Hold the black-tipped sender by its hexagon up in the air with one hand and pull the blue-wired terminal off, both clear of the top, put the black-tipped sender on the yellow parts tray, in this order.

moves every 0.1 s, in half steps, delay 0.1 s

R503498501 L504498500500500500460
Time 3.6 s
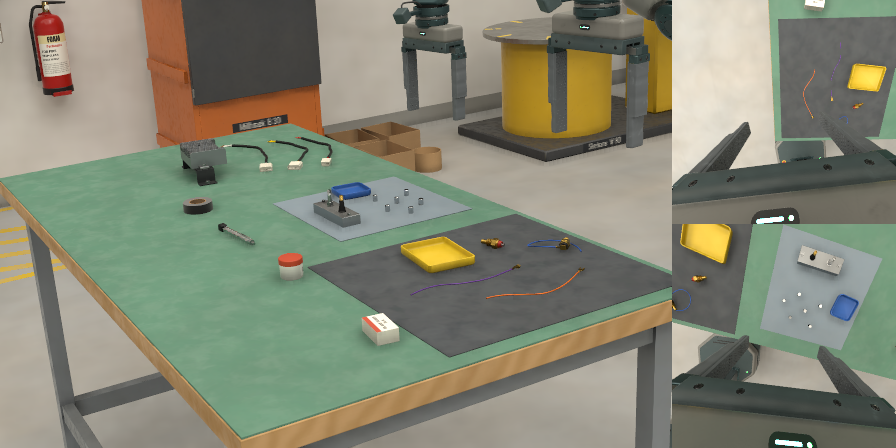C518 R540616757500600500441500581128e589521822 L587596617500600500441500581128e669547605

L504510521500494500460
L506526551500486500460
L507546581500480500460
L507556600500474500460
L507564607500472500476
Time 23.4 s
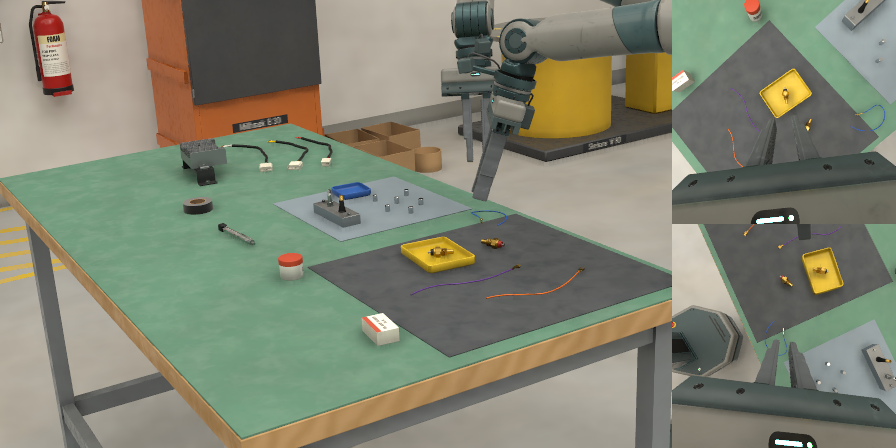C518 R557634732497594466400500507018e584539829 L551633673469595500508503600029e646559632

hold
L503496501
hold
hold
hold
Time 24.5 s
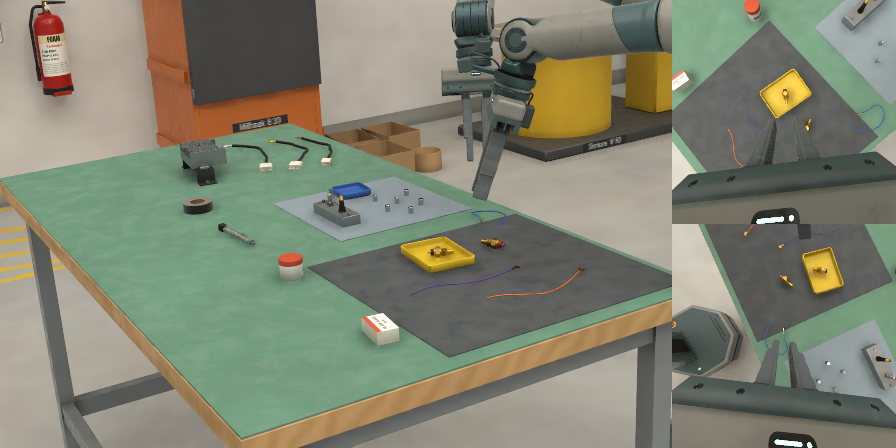C518 R557634732497594466400500507018e584539830 L550633673469595500508503600029e646559632

done
